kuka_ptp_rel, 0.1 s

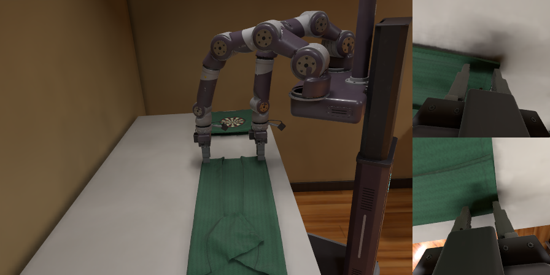R joints -54 56 28 88 1 8 23, 276 112 36, 0 0 -100, 50 -87 0, 43. L joints 5 59 30 72 -1 19 26, 477 226 35, 0 0 -100, 50 -86 -1, 43. Torso joints 828. Base. Camera -235 1206 657, 53 -74 -40, -83 -55 -8

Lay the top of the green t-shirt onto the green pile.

R: PTP_REL {A1 -0.06, A2 0.94, A3 -0.03, A4 -0.78, A5 0.02, A6 -0.14, A7 0.04}
L: PTP_REL {A1 0.08, A2 0.85, A3 -0.04, A4 -0.64, A5 -0.01, A6 -0.17, A7 -0.07}
